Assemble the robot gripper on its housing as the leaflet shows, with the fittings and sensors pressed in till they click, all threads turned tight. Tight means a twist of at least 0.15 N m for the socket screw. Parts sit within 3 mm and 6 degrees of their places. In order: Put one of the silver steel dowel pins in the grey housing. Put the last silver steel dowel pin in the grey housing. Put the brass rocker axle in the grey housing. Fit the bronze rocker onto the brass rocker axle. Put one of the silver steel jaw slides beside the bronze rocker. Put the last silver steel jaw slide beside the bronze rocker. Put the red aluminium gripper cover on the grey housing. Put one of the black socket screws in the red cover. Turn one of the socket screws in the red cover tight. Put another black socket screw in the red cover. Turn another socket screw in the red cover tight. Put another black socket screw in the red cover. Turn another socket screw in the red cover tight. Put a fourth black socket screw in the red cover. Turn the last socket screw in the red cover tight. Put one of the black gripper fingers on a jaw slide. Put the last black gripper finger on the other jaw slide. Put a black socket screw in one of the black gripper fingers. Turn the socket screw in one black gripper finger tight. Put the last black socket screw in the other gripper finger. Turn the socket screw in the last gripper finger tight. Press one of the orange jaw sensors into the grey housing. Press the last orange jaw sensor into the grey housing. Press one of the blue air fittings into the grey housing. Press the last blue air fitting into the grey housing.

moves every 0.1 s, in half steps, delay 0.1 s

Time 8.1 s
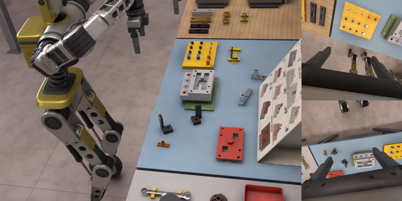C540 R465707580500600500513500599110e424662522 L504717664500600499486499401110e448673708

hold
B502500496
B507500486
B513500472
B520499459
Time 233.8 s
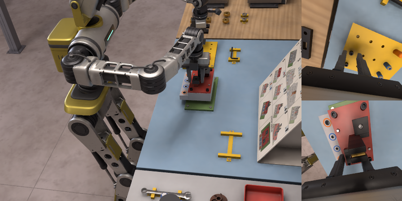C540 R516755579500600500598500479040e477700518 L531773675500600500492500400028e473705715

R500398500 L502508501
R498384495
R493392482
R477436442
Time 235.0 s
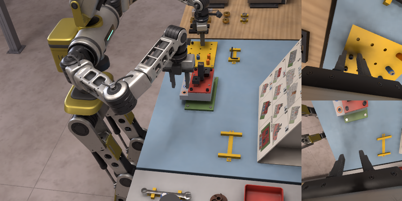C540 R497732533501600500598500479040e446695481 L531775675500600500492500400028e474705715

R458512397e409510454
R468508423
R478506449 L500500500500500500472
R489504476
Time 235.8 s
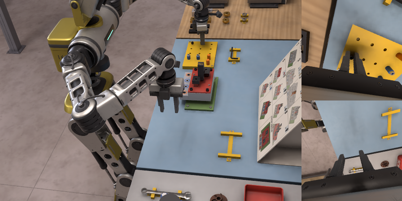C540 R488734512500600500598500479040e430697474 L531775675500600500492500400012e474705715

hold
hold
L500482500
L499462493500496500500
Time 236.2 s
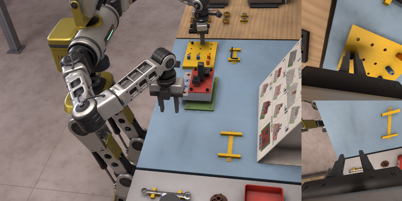C540 R488734512500600500598500479040e430697474 L531774675500600500492500400012e473704715

L499444467500482500500
L498436434500468500500
L496436409502456501500
L496438398502448501500
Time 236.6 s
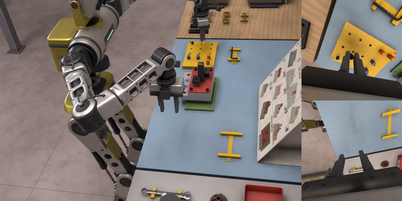C540 R488734512500600500598500479040e430697474 L531761662500600500514500401012e478702712

L497440392500444500500e555476450
L497440392498444499500e557470440
L497440392500444500500e555468433
L495440391500444500500
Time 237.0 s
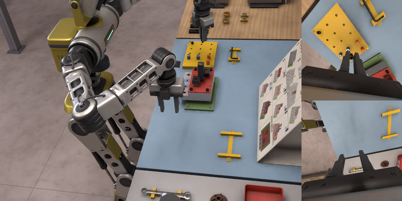C540 R488734512500600500598500479040e430697474 L530748639500600500552500415012e491696699

L495442391498444499500
L497440392499444497500
L497440392500442500500
L497442392500442500500
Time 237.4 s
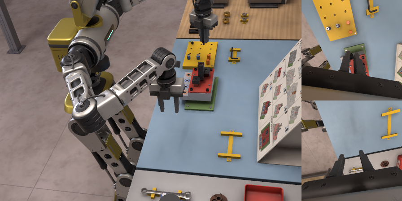C540 R488734512500600500598500479040e430697474 L529735615500600500583500444012e500689680

L496446394499444497500e520458404
L496456400499448497500e511462409
L496500433498466499500
L500546470500484500500
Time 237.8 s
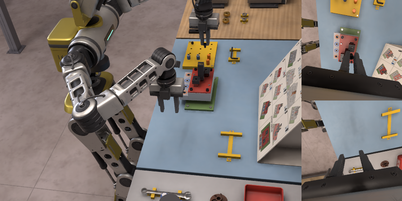C540 R488734512500600500598500479040e430697474 L528727595500600500597500476012e503683662

L501568494
L500568500
L500568500
L500564500
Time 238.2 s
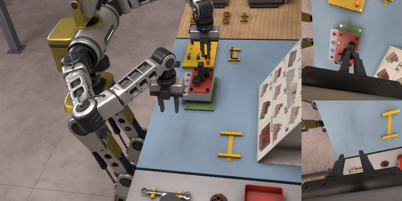C540 R488734512500600500598500479040e430697474 L528742594500600501598500478012e505689662

L501548503
L501530503
L500514500
hold
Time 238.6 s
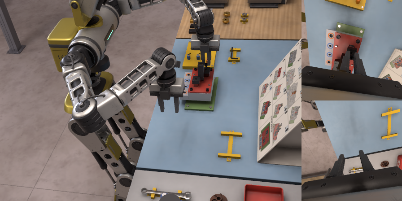C540 R488734512500600500598500479040e430697474 L528749595500600500598500478012e505693663

hold
hold
L498504499
L499510497
L499512497
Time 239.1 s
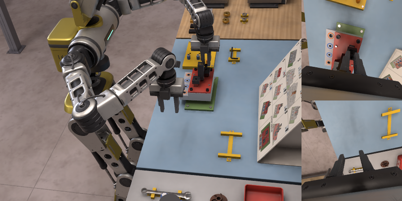C540 R488734512500600500598500479040e430697474 L528750594500600500598500478012e505694662

L500512500
hold
hold
hold
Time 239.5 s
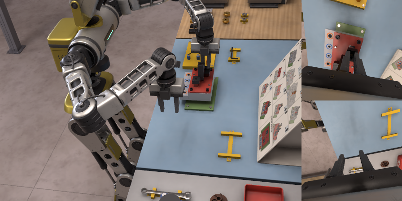C540 R488734512500600500598500479040e430697474 L528752594500600500598500478012e505694662

L500504500
L502508501
hold
hold
L503502499500548500500
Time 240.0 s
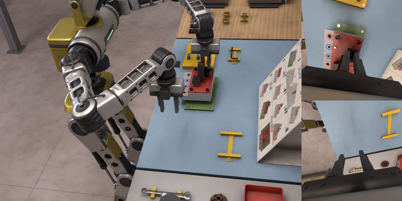C540 R488734512500600500598500479040e430697474 L528753594500600500598500478012e505695662

L505500498500598500500
L505500498499618502500
L504500495499620502500
L504500495500620500500e501500492
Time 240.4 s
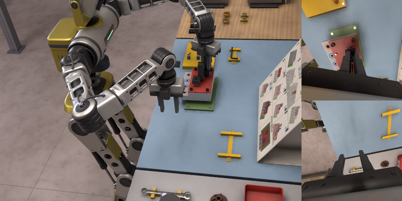C540 R488734512500600500598500479040e430697474 L529753594500600500561500421012e506696662

L502500494500616500500
L502500496500590500500
L502502496500552500510
L500502500500482500506
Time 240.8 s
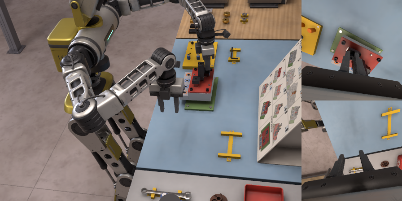C540 R488734512500600500598500479040e430697474 L529753593500600500492500400014e506697661

L498502504500418500500
L498500506501386498500
L498500506501380498500
L496500505500380500500e498486504
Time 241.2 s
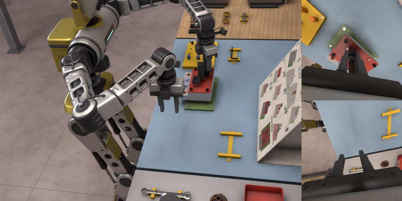C540 R488734512500600500598500479040e430697474 L529753593500600500549500413018e506696662

L496500505498380499500
L495498502498380499500
L496500500500384500500
L496500500500406500500
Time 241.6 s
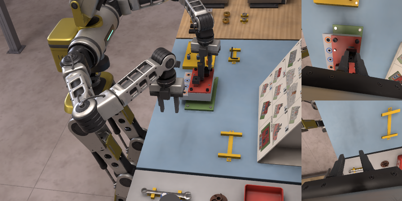C540 R488734512500600500598500479040e430697474 L528753594500600500599500483018e505694663

L496500500500442500482
L500500500500514500500
L504500500500582500500
L507500499500614500500
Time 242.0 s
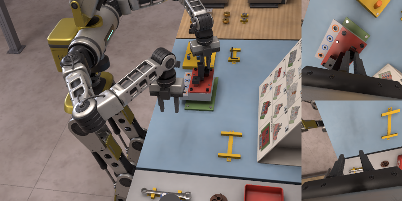C540 R488734512500600500598500479040e430697474 L528753594500600500600500500012e505695663

L505500498500620500500
L505500498500620500500
L504500495502620501500
L504500495502620501500
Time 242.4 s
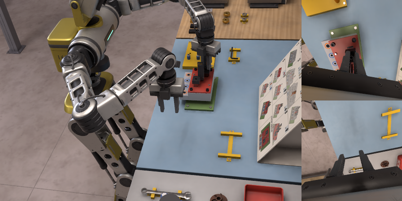C540 R488734512500600500598500479040e430697474 L529753594500600500563500423012e506696662

L502500494500616500500e501498492
L502500496500594500500
L502500496500558500510
L500500500500486500506
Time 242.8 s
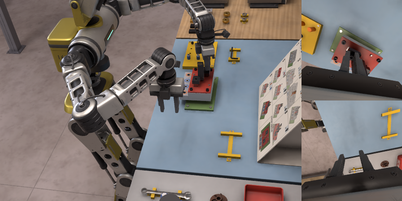C540 R488734512500600500598500479040e430697474 L529753593500600500493500400014e506696661

L498500504500418500500
L498500506500386500500
L498500506501380498500
L498500506501380498500
